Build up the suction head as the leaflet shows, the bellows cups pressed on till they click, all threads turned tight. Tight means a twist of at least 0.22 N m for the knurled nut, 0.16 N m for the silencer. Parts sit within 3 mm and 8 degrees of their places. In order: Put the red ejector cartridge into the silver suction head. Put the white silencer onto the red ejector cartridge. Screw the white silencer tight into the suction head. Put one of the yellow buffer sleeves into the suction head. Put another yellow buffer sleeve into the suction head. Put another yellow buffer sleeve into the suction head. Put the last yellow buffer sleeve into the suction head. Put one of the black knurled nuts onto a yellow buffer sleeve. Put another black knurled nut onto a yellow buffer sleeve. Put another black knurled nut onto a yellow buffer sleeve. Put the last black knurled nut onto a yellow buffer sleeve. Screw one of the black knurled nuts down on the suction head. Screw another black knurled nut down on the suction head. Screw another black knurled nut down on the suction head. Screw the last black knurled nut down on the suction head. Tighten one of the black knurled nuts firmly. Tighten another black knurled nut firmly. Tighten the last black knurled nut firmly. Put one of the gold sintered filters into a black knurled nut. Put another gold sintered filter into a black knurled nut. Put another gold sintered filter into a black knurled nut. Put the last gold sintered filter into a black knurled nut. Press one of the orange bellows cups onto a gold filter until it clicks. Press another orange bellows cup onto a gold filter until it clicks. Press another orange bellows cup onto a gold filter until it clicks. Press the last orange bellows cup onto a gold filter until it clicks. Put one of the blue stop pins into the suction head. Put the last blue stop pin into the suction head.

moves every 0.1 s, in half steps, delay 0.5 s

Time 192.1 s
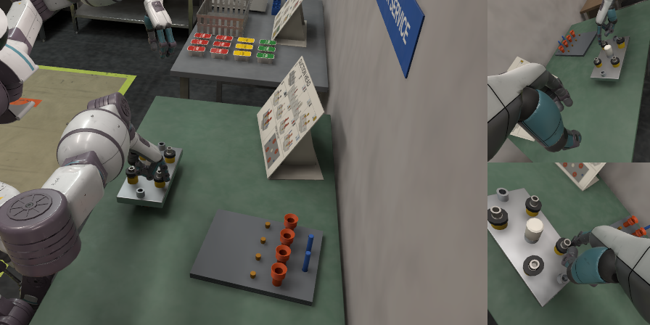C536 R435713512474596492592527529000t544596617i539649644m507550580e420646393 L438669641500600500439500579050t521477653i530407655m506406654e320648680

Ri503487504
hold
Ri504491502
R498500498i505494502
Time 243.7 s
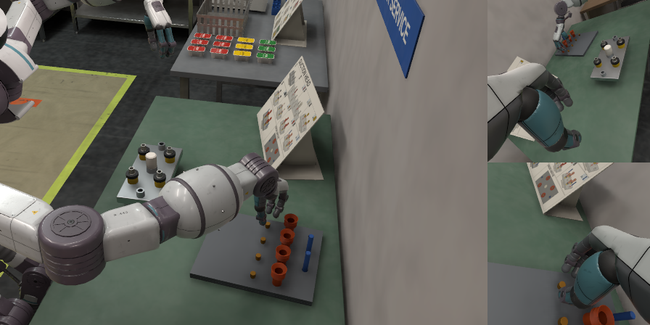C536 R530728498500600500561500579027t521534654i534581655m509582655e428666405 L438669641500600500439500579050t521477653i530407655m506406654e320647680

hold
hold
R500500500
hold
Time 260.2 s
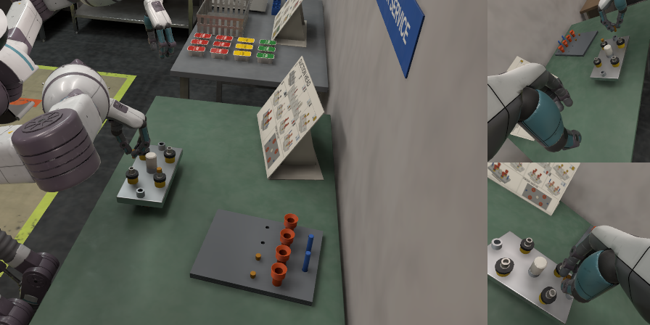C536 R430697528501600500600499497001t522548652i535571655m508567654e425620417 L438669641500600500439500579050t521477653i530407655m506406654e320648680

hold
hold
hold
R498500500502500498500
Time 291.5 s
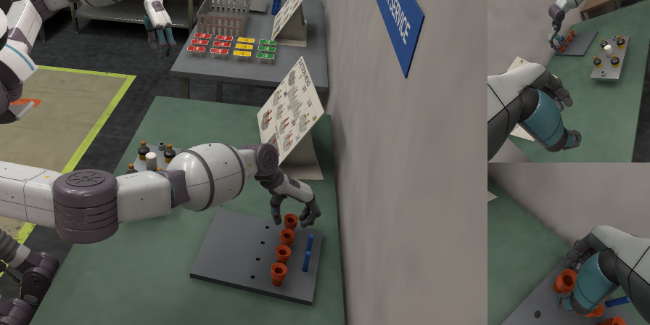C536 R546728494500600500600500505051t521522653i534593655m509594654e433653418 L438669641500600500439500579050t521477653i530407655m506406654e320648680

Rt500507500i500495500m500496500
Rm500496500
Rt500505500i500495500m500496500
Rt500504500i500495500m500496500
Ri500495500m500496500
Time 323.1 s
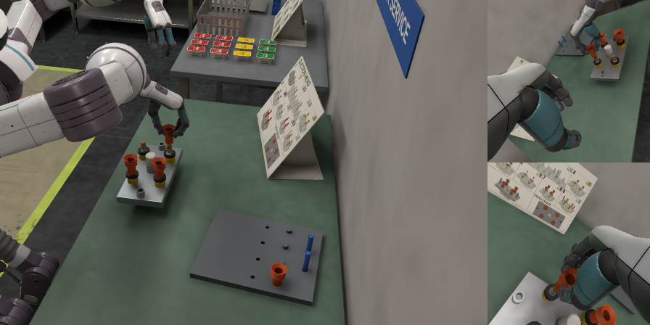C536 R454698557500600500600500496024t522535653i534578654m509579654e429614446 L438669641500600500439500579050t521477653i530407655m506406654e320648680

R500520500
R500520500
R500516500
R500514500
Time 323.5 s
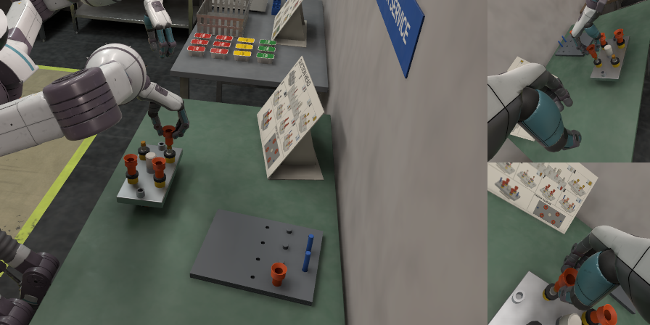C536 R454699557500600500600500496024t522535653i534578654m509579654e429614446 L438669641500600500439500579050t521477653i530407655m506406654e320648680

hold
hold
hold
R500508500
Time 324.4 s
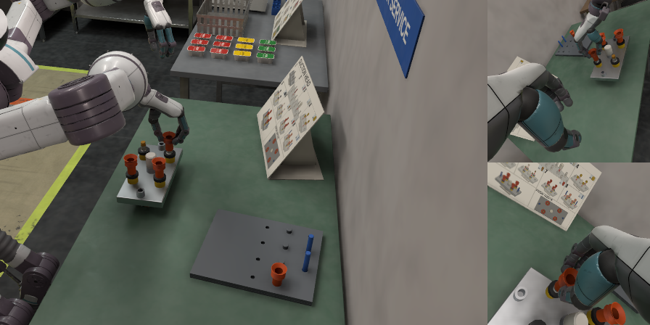C536 R454705557500600500600500496024t522535653i534578654m509579654e431617447 L438669641500600500439500579050t521477653i530407655m506406654e320648680

R500520500e502504504
R502522500
R502522500
R500520500
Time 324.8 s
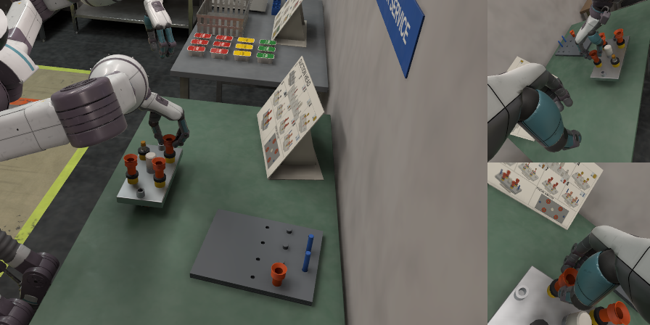C536 R454707557500600500600500496024t522535653i534578654m509579654e431619447 L438669641500600500439500579050t521477653i530407655m506406654e320648680

R500514500
R500506500
R500500500
R500496500
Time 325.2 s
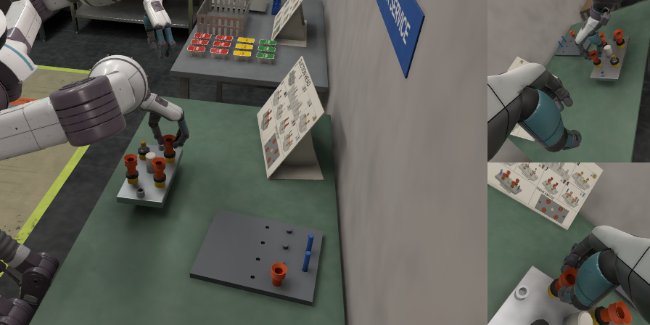C536 R454708557501600500600499496023t522534653i534577654m509579654e431618448 L437668641500600500439500579050t521477653i530407655m506406654e320648680

R500494500
hold
hold
R500498500t501515496i499493498m500493497
R500500500t499500500i500499500m500499500
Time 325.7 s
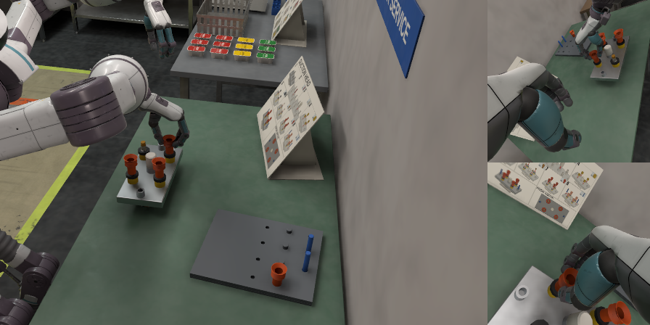C536 R454708557500600500600500496024t522534653i534577654m509579654e431618448 L438669641500600500439500579050t521477653i530407655m506406654e320648680

Rt500499500i500501500m500501500
hold
Rt500500499i500501500m500501500
R500498500i500501500m500501500
R500482500t500496500i500505500m500505500
R500462498t500492501i500512500m500510500
R502438494t500488500i500514500m500513500e484466486
R510430486t500491500i499511500e482464476
R530450458t500497500i499504500m500504500e484478448
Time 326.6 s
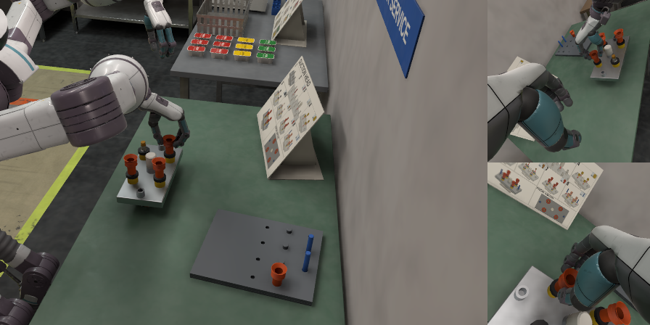C536 R454707557500600500600500496028t522531653i534579654m509581654e431618448 L438669641500600500439500579050t521477653i530407655m506406654e320648680

R552484428500498500500t500501500e488502422
R566508406e488516406
R570516404500498500500t500502500e488522408
R568516406500498500500e486524412
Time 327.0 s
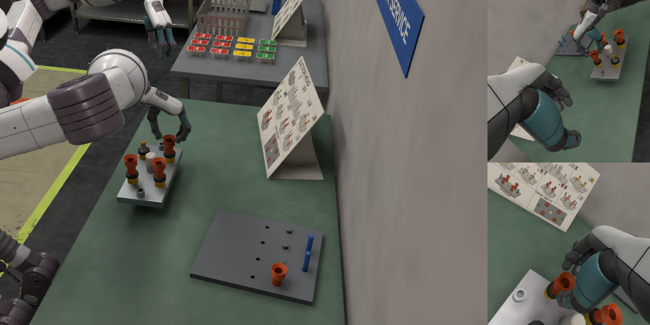C536 R454701557500600500600500496045t521524653i534590654m509590654e430615446 L438669641500600500439500579050t521477653i530407655m506406654e320648680

R566518410e484524416
R566516410500498500500e480522420
R566516408500498500500e478524422
R568516406500498500500e478528426
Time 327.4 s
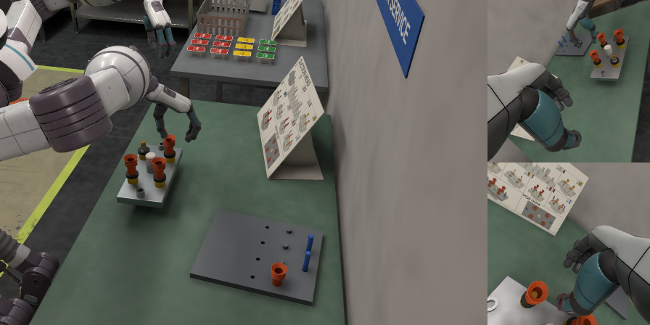C536 R463695545500600500600500497052t521521653i534594654m509594654e427614433 L438669641500600500439500579050t521477653i530407655m506406654e320648680

R568518406500498500500e478528432
R568516408e476526434
R566516408500498498500e476526440
R566516408500498498500e478528446
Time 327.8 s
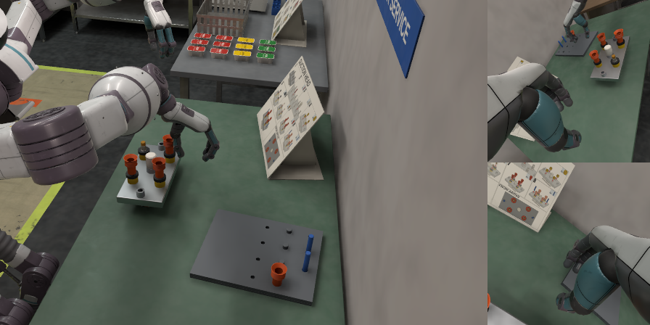C536 R477698526500600500600500498051t522522653i534594654m509594654e424618416 L438669641500600500439500579050t521477653i530407655m506406654e320648680

R566518408e478526450
R566516408500498500500e478524454
R566516408e482524462
R566516408500498500500e482524464
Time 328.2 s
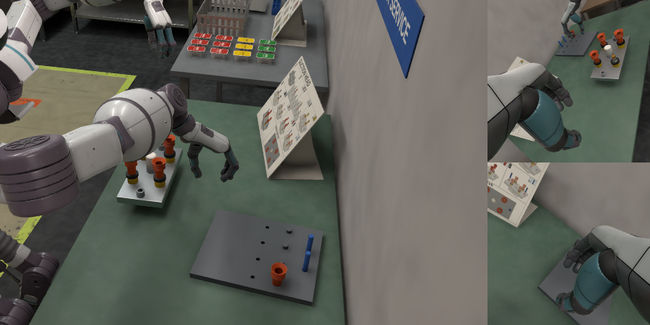C536 R490702508500600500600500500051t522522653i534594654m509594654e420624402 L438669641500600500439500579050t521477653i530407655m506406654e320648680

R566516408500498498500e486526470
R566516408500498498500e486524472
R566516410e490524478
R568516408500498498500e494528482
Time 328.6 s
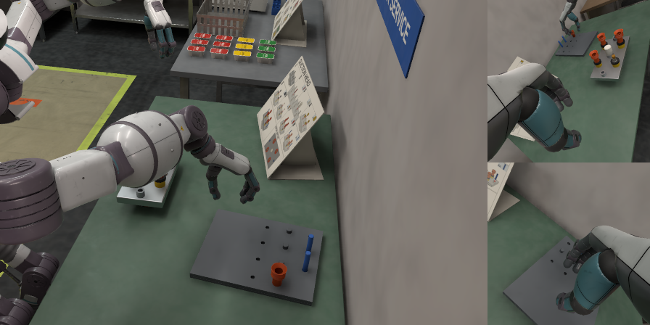C536 R504705489500600500600500501051t522522653i534594654m509594654e415629392 L438669641500600500439500579050t521477653i530407655m506406654e320648680

R564518410e496526486
R556522422500498498500
R546526438
R528532462
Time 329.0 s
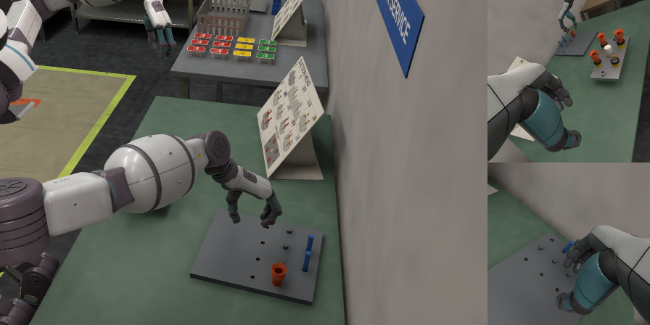C536 R517709471500600500600500503051t522522653i534594654m509594654e412634386 L438669641500600500439500579050t521477653i530407655m506406654e320648680

R514532482
R504520496
R500508500500500500500
hold
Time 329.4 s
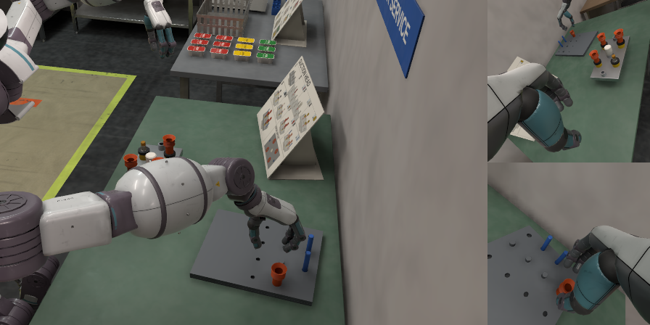C536 R531713451500600500600500505051t522522653i534594654m509594654e412641383 L438669641500600500439500579050t521477653i530407655m506406654e320648680

hold
hold
R500514498
R500528496e504508502
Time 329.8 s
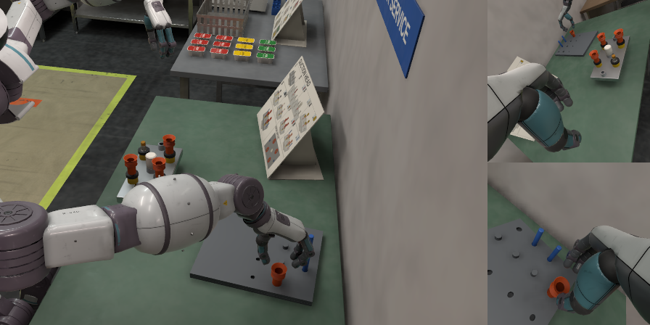C536 R534718448500600500600500505051t522522653i534594654m509594654e413644383 L438669641500600500439500579050t521477653i530407655m506406654e320648680

R500540496e502512500
R500540498500498500500e502516500
R500538500e502516500
R500530500
R500518500
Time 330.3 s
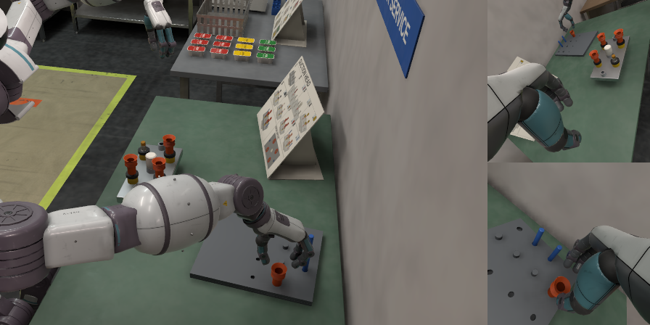C536 R534720448500600500600500505051t522522653i534594654m509594654e413645383 L438669641500600500439500579050t521477653i530407655m506406654e320648680

hold
hold
hold
hold
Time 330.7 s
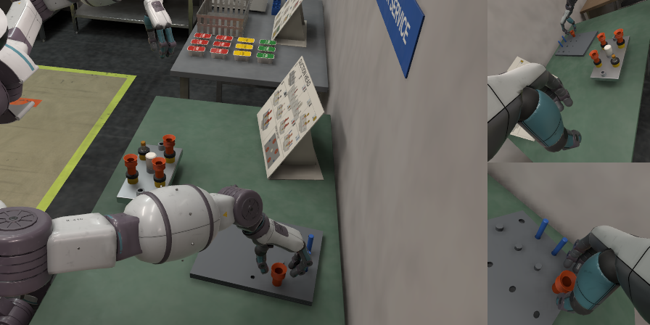C536 R534727447500600500600500506051t522522653i534594654m509594654e414648383 L438669641500600500439500579050t521477653i530407655m506406654e320648680

Rt500501500i500499500m500499500
Rt500504500i500495500m500495500
hold
Rt500504500i500495500m500495500
Rt500504500i500495500m500495500
Rm500495500
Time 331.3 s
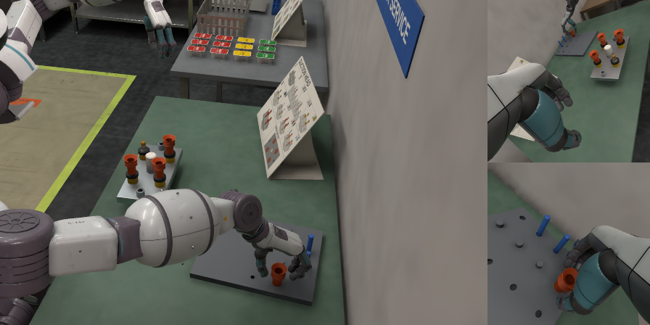C536 R534729447500600500600500506051t522522653i534594654m509594654e414648383 L438669641500600500439500579050t521477653i530407655m506406654e320648680

Rt500504500i500495500m500495500
Rt500504500i500495500m500495500
Rt500504500m500495500
Rt500504500i500495500m500495500
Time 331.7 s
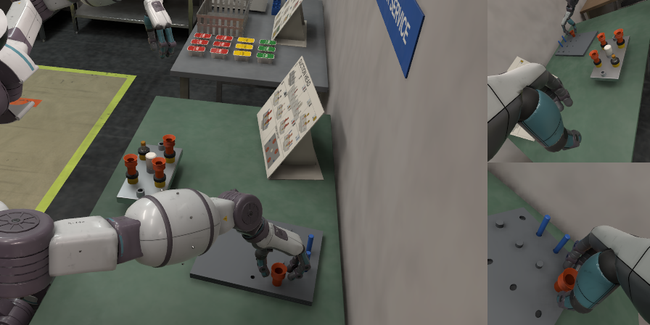C536 R534729447500600500600500506041t522527653i534587654m509588654e414648383 L438669641500600500439500579050t521477653i530407655m506406654e320648680

Rt499504500i500495500m500495500
Rt500499500i500501500m500499500
Rt501510497i499496498m500496498
Rt502522494i499491497m500492496
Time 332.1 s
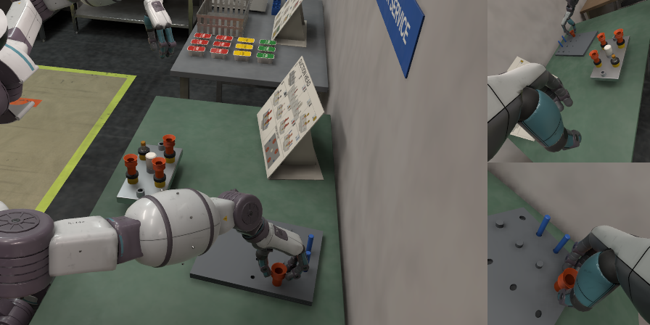C536 R534729447500600500600500506031t522531653i534582655m509583654e414648383 L438669641500600500439500579050t521477653i530407655m506406654e320648680

Rt503530491i498486496m499488495
Rt502527492i498486496m499488495
R500496500i498485496m499487495
R500484500
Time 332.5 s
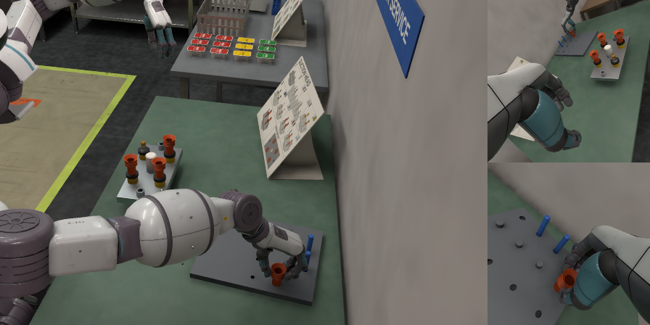C536 R534729447500600500600500506029t521531654i534581655m509579655e414648383 L438669641500600500439500579050t521477653i530407655m506406654e320648680

R498464502m500487495
R492438510t502525492i498486496m500486495
R478428522e492462498
R460432544500502500500e488452498
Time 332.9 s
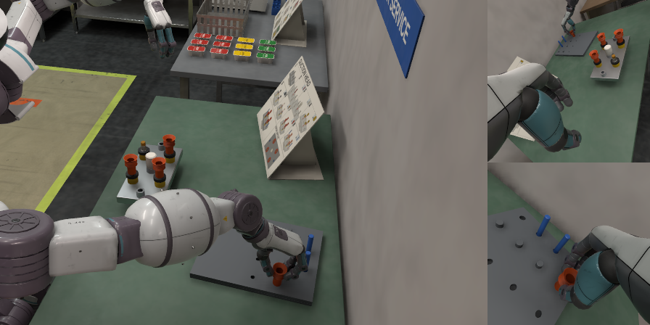C536 R534729447500600500600500506020t522538652i534579654m508578654e414648383 L438669641500600500439500579050t521477653i530407655m506406654e320648680

R442442564
R430454578500502502500
R430454582500502502500
R430454582e498460512
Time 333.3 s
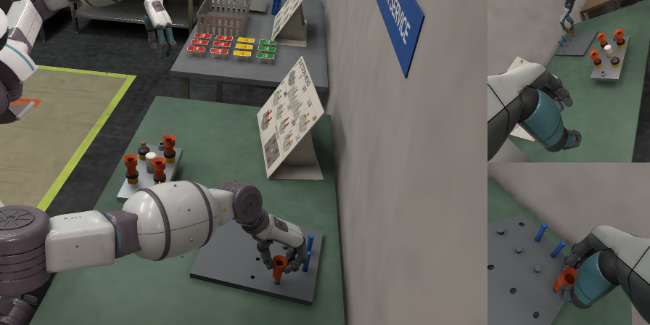C536 R533721448500600500600500506020t522537653i535578655m508578654e413646383 L438669641500600500439500579050t521477653i530407655m506406654e320648680

R428456582500502502500e500454518
R428454582
R428456582500502502500
R430456582500502500500e506460528
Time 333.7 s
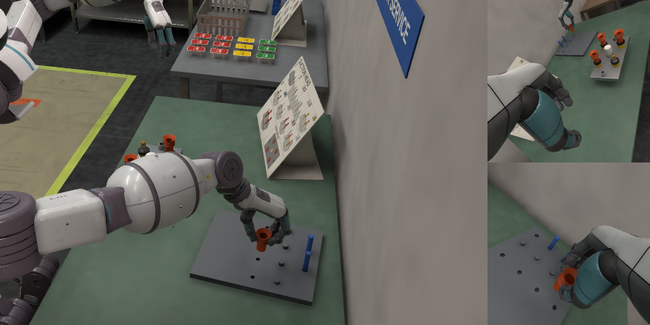C536 R520708463500600500600500504022t523536653i535579655m509578655e410636382 L438669641500600500439500579050t521477653i530407655m506406654e320648680

R430458582e508460532
R428460582500502502500e510460536
R426464584e512462540
R426472586500502502500e514460546
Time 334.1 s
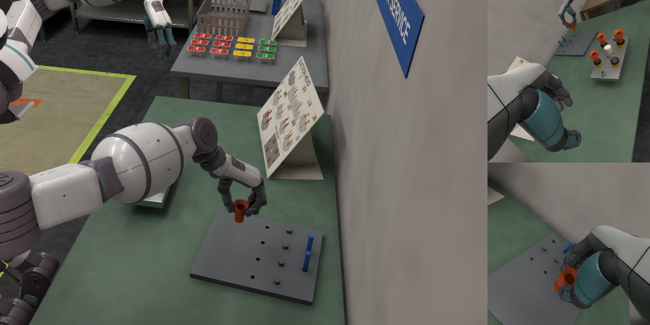C536 R507700477500600500600500503022t523536653i535579655m509578655e410629385 L438669641500600500439500579050t521477653i530407655m506406654e320648680

R424478586e516464550
R424482586500502500500e518466556
R424486586e518466560
R424492588500502502500
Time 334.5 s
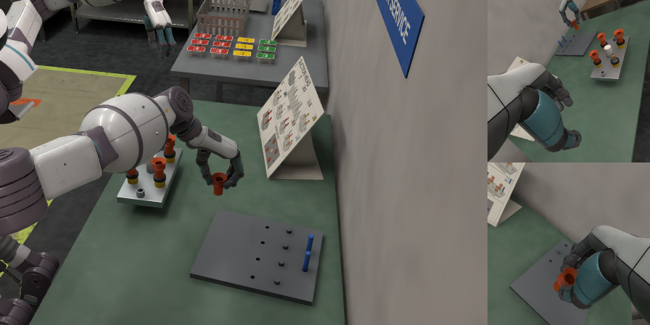C536 R490691496500600500600500501022t523536653i535579655m509578655e411620392 L438669641500600500439500579050t521477653i530407655m506406654e320648680

R424496588t501527491i496484494m500485493
R422504588
R424506588500502500500e522474584
R424506588e522478588
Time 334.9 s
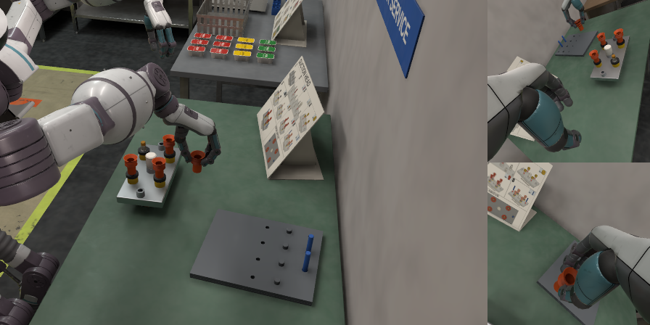C536 R475687513501600500600499500022t523536653i535579655m509578655e415613403 L438669641500600500439500579050t521477653i530407655m506406654e320648680

R422506588e534510586
R422506588500502502500e536522586
R426508584
R434506576
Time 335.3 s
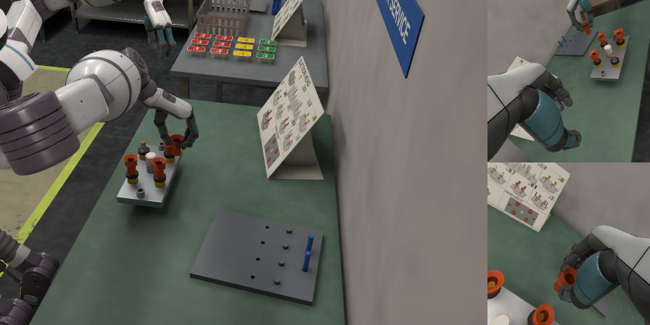C536 R461687528500600500600500499022t522536653i535579655m509578655e418609413 L438669641500600500439500579050t521477653i530407655m506406654e320648680

R442506566
R456510550500500500500
R470518534e504498548
R482528520
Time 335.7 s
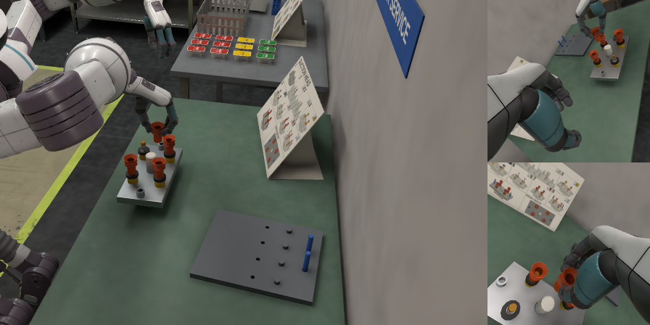C536 R446688546500600500600500497022t522536653i535579655m509578655e424609431 L438669641500600500439500579050t521477653i530407655m506406654e320648680

R492536510
R498538502
R500532500
R500520500
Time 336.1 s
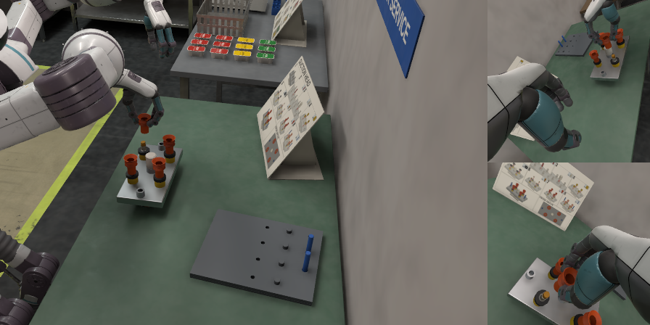C536 R435690558500600500600500496022t522536653i535579655m509578655e427608447 L438669641500600500439500579050t521477653i530407655m506406654e320648680

hold
hold
R500498500500502500500
hold
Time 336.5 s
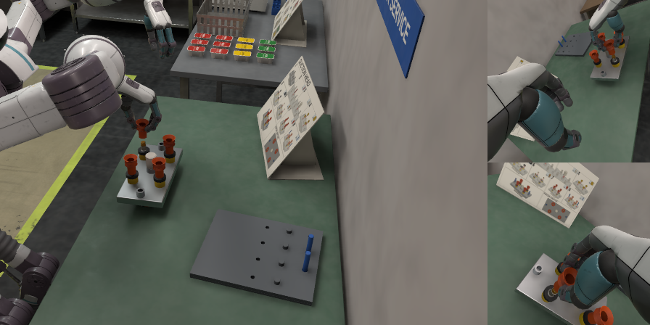C536 R433697560500600500600500497022t522536653i535579655m509578655e428610452 L438669641500600500439500579050t521477653i530407655m506406654e320648680

R500500500
R500502498
R500506496
R502508494
R502512496
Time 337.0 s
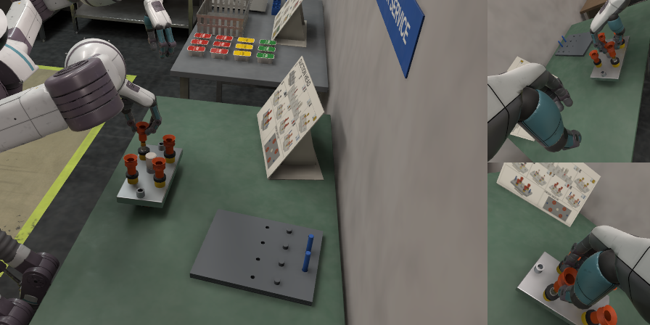C536 R433698560500600500600500496022t522536653i535579655m509578655e429612452 L438669641500600500439500579050t521477653i530407655m506406654e320648680

R500516498e500502506
R500520500
R500518500
R500518500
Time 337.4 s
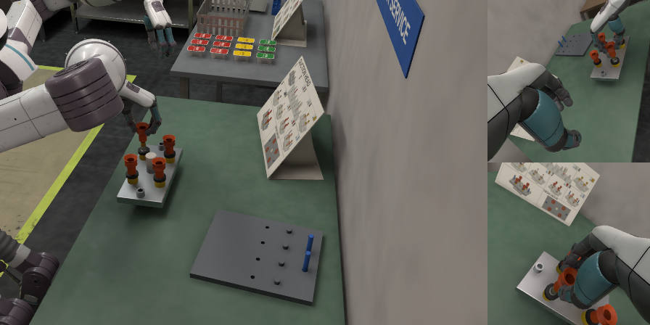C536 R433699560500600500600500496022t522536653i535579655m509578655e429612452 L438669641500600500439500579050t521477653i530407655m506406654e320648680

R500512500
R500506500
hold
hold
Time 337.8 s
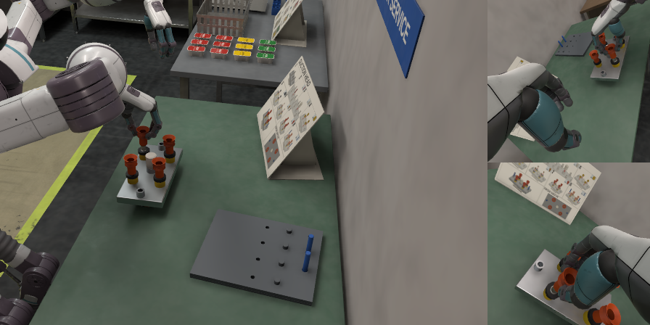C536 R433702559500600500600500496022t522536653i535579655m509578655e429613452 L438669641500600500439500579050t521477653i530407655m506406654e320648680

R500508500
R500514500
R500518500
R500516500
R500514500
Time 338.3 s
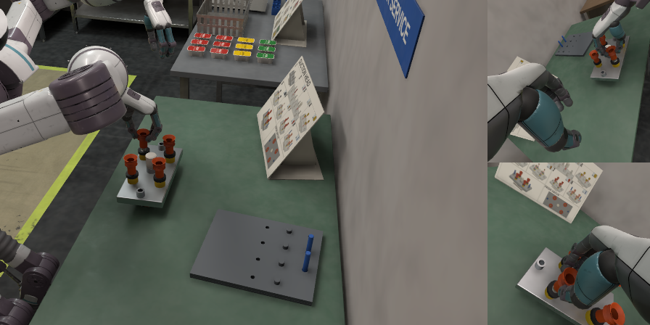C536 R433704559500600500600500496022t522536653i535579655m509578655e430615453 L438669641500600500439500579050t521477653i530407655m506406654e320648680

R500516498
R500520498
R502522498
Rt502529490i497486496m499487495
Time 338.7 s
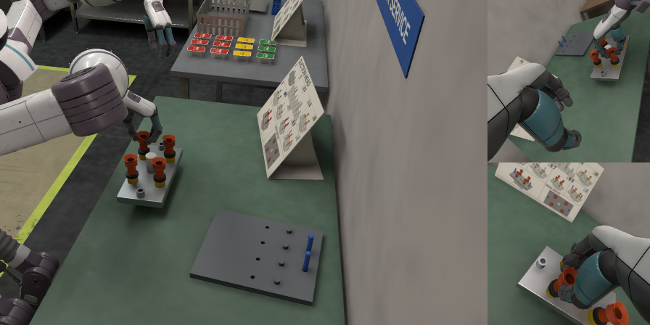C536 R433707559500600500600500496022t522536653i535578655m509578655e431616453 L438669641500600500439500579050t521477653i530407655m506406654e320648680

hold
R502514498
R502506498e498496502
R502500498
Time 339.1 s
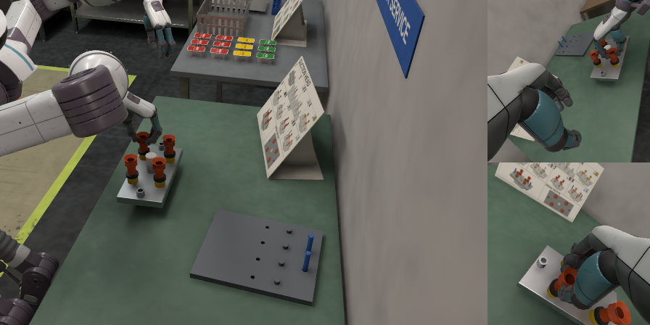C536 R433707559501600500600499496022t522535653i535578654m509577654e431617454 L437668641500600500439500579050t521477653i530407655m506406654e320648680

R502496498
R502494498
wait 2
R502498498t501515496i498493498m500493497
Rt500499500i500499500m500499500
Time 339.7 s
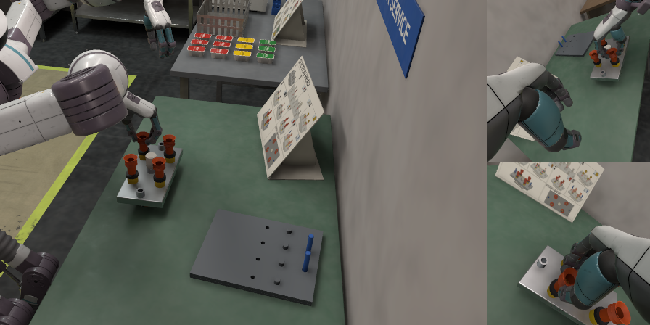C536 R433707559500600500600500496022t522535653i535578654m508577654e431616454 L438669641500600500439500579050t521477653i530407655m506406654e320648680

R502500498i500501500m500501500
hold
Rt500501500i500501500m500502500
R500496498t500500499i500501500
R500482498t500497500i500505500m500506500
R502462498t499493499i499511499m501509500
R506438496t499489500i499515499m501512500e484466482
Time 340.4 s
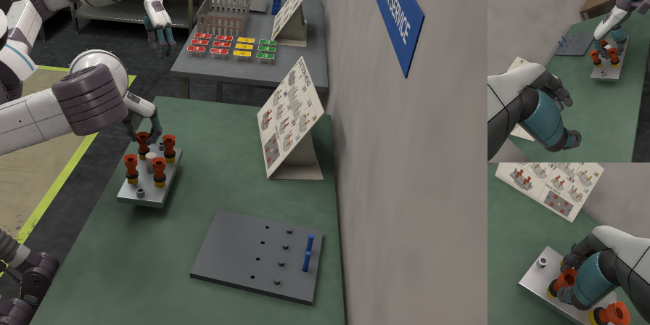C536 R433707559501600500600499496026t523532653i535579655m508578654e431616454 L438669641500600500439500579050t521477653i530407655m506406654e320648680

R516426490t498489499i498512499m501510500e480460472
R544450470500498500500t499495500i499505500
R574482448t500501500
R594508432i500498501e498522418
